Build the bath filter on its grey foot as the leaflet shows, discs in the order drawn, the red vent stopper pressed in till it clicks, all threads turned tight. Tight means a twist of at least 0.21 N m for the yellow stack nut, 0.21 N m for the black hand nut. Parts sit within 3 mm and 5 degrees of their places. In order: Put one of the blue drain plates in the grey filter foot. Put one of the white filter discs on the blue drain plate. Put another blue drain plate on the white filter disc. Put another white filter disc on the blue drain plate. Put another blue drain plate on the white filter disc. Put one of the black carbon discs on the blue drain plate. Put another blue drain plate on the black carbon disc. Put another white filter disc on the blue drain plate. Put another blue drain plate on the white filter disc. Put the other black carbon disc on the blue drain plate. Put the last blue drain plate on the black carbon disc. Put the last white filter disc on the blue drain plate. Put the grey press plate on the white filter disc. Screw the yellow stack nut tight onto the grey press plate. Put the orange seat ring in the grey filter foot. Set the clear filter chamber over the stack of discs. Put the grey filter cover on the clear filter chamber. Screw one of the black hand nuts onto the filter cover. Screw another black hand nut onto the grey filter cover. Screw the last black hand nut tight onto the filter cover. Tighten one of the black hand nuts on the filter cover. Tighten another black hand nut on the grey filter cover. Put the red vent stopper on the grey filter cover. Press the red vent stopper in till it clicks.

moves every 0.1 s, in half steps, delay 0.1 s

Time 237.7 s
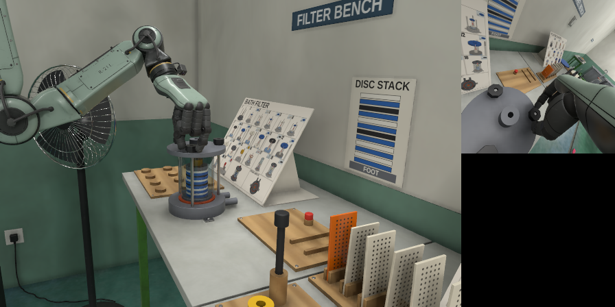C513 R477538455500600500577500436018t513530648i523582650m508553578r486551569e386522434

R504458505500486500500t505499500i498501500m500500507r500498507
R506462508500476500500t503500500i499498500m500501506r500500505
R507476512500468500500i500497500m500500503r500500504
R509488511500464500500m500500503
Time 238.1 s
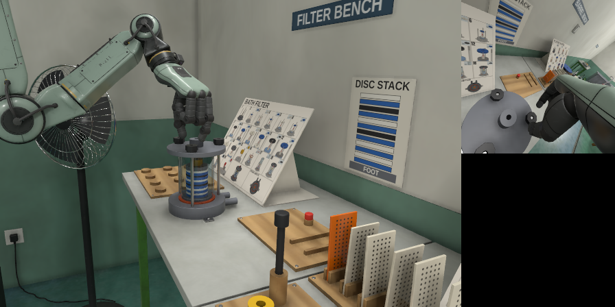C513 R478530457500600500585500447021t519528648i520585650m508552588r486548578e388521435

R509492511500462500500
R509494511502462499500
R509496511502464499500
R508498514500464500500
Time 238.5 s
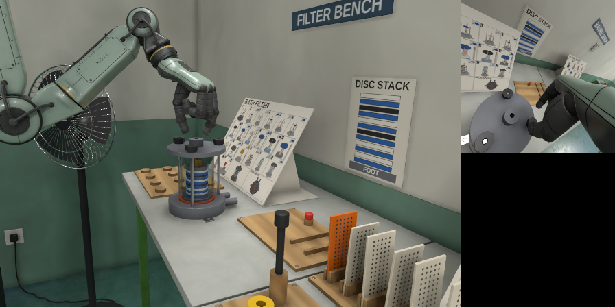C513 R480529459500600500597500474021t519528648i520584650m508552589r486548579e387522434

R508498514500464500500
R509498511502464499500
R509498511502464499500
R510498513502462499500
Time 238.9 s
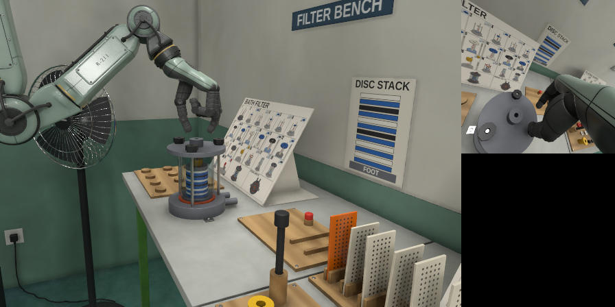C513 R482528462500600499600500502021t519528648i520584650m508552589r486548579e388522433

R510500513500462500500
R509500511500464500500
R507500512502464499500
R509500511502464499500
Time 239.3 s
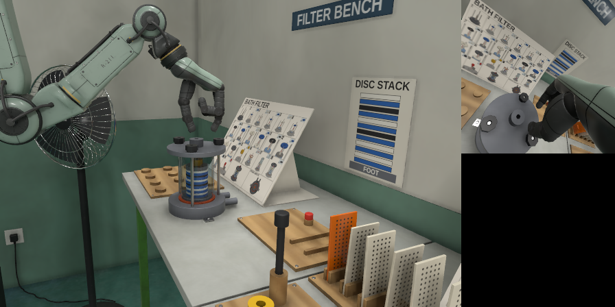C513 R485528465500600499595500531021t519528648i520584650m508552589r486548579e391521433

R510500513500464500500
R508500514501464502500
R509498511501464502500
R509500511500464500500
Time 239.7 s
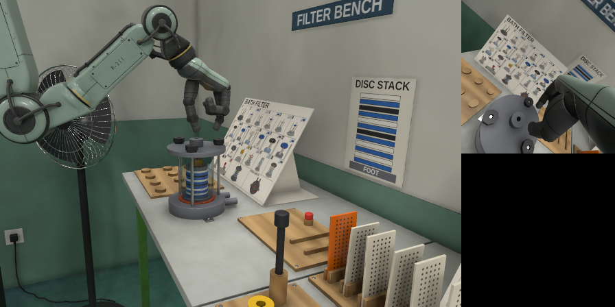C513 R486528468500600499583501556021t519528648i520584650m508552589r486548579e397520434

R510500513502464499500
R508500514502464499500
R509498511500464500500
R509500511501464502500
